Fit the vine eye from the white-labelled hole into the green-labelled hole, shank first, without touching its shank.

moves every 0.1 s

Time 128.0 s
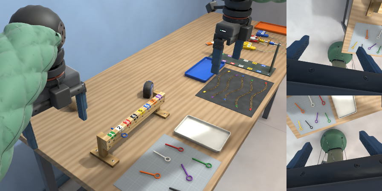C535 R559590417500600500568500573110e675553464 L456597355500600500568500573110e466560230

R502499500 L502498500500500500495
L504500504
L507504511501500501486
L513510522502500502500
L520515533502500503488
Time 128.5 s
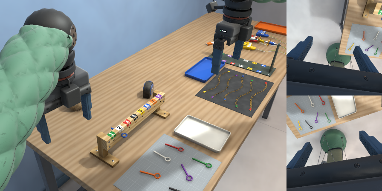C535 R559590417500600500568500573110e675553464 L460600362498600502568500573085e465560234

L524518540503500504500e497498538
L525521542503500504488e498498540
L524520542503500503500e498501542
L524521541504500503489e498505543
L523522541504500504500e499505543
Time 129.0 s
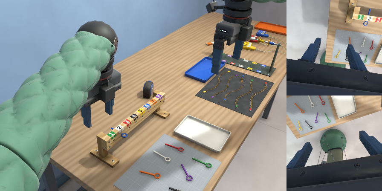C535 R559590418500600500568500573110e675553464 L473613385492599507568501574060e464559253

L522523540504499504488e501505544
L522524541504499503500e502507545
L521526539504500503492e502511544
R500498498 L520528539504500503500e503512545
L519530538503500504500e504514545
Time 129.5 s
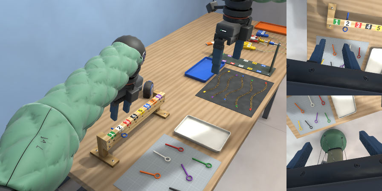C535 R559590418500600500568500573110e675553464 L484628408485598513567500574040e466561275

L514530534503500504500e504516540
L511533530504500503500e504517536
L505527520503500502500
R500498498 L501520509502500502500
L499509502
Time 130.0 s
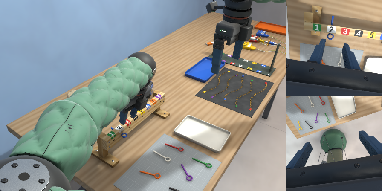C535 R559590418500600500568500573110e675553464 L488643420481597517567501574040e468567289

L499502499
hold
hold
hold
L500499499
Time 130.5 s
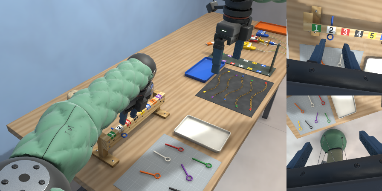C535 R560590418500600500568500573110e675553464 L488643420481597517567500574040e468567289

L500498498
L500497497
hold
hold
L500500498
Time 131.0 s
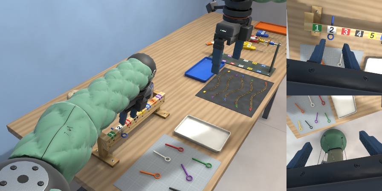C535 R559590418500600500568500573110e675553464 L488643420481597517567500574040e468567289

L500505497
L499513495500500500495
L498524494e497515503
L497532494e497518505
L496530497e497520507
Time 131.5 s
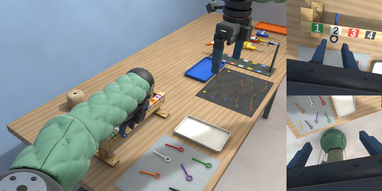C535 R559590418500600500568500573110e675553464 L487655418481597517567500574035e466572289

L496524501e498519509
L498516501e499515508
L499509500e500510507
L499503499
hold
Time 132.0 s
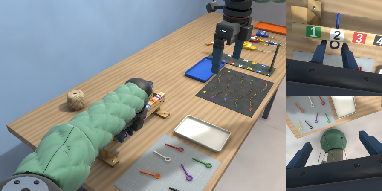C535 R560590418500600500568500573110e675553464 L486662419481597517567500574035e466576290

L500499499501500500465
hold
hold
hold
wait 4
L501498497
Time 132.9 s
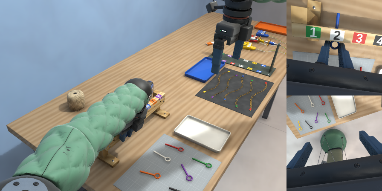C535 R559590418500600500568500573110e675553464 L486662419481597518567500574020e466576290

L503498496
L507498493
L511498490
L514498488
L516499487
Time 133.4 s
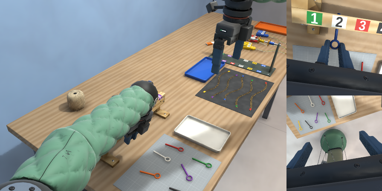C535 R559590418500600500568500573110e675553464 L491662415481596518567500574020e465576288

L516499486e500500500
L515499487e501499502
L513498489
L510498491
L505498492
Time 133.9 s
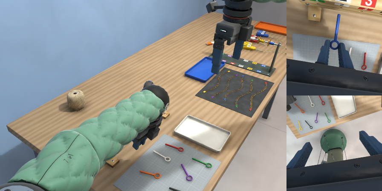C535 R559590418500600500568500573110e675553464 L498662409481597518567500574020e465574286

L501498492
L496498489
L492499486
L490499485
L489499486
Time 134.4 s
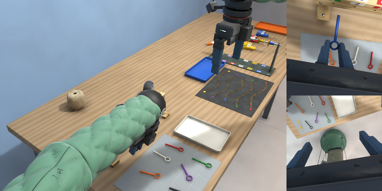C535 R559590418500600500568500573110e675553464 L494662403481597518567500574020e463575279

L491498491e499502496
L493499495
L497499498
hold
hold
L500498499
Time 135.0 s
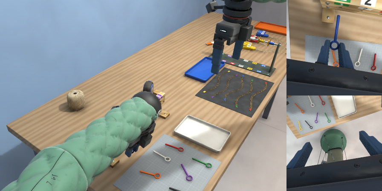C535 R559590418500600500568500573110e675553464 L491662402481597518567500574020e463574276

L498497500
L497497501
L497497502
L497497502
L496497502
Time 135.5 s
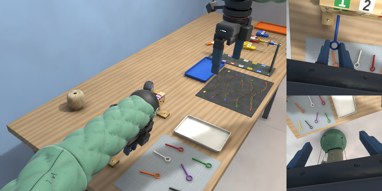C535 R559590418500600500568500573110e675553464 L490661403481597518567500574020e463574277

L497498502
L497498501
L497498501
L496499502
L496499502
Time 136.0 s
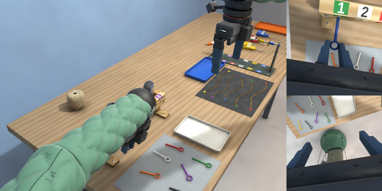C535 R559590418500600500568500573110e675553464 L488661405481597518567500574020e463575278

L496499502
L496498502
L496498502
L496498502
L495499503
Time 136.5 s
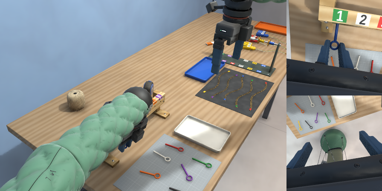C535 R559590418500600500568500573110e675553464 L485661406481597518567500574020e463576278

L495499503
L496499502
L496498502e501502507
L496498502
L496498502
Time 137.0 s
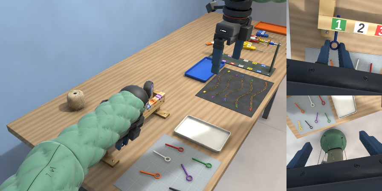C535 R559590418500600500568500573110e675553464 L483661408481597518567500574020e463575280

L496499502
L496499502
L496499502
L496498502
L496498502
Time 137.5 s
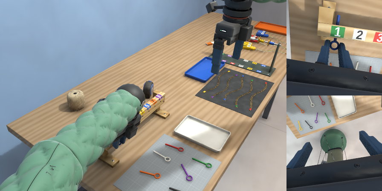C535 R559590418500600500568500573110e675553464 L480661410481597518567500574020e463576281

L496498502
L496499502
L497499501
hold
hold
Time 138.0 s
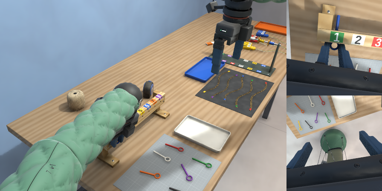C535 R559590418500600500568500573110e675553464 L479661411481597518567500574020e463577281

L500498499500500500508
L500498499500500500525
hold
hold
L498499498
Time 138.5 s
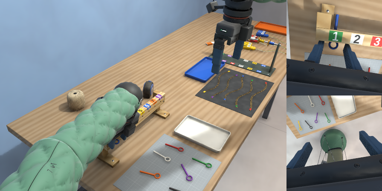C535 R560590418500600500568500573110e675553464 L479661412481597517567500574045e463577282

L498498498
L500493497
L502485496
L506472493e503487500
L510461490e503483495
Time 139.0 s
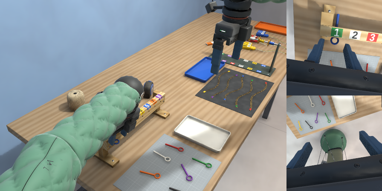C535 R559590418500600500568500573110e675553464 L481652410481597518567500574045e464573280

L513454488e503482493
L513456488e504482494
L510465491
L507477493
L503489496
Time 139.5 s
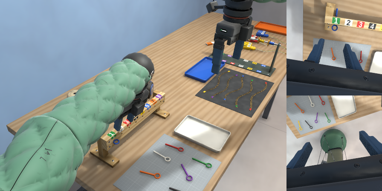C535 R559590418500600500568500573110e675553464 L486635405481597518567500574045e465563274

hold
hold
hold
hold
hold
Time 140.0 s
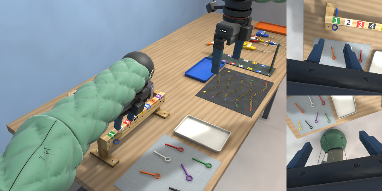C535 R559590418500600500568500573110e675553464 L486634405481597517567500574045e465563274

L501498499
hold
L501499499
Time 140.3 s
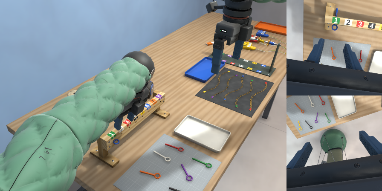C535 R559590418500600500568500573110e675553464 L486634405481597517567500574045e465563274

hold
hold
hold
hold
hold
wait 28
done
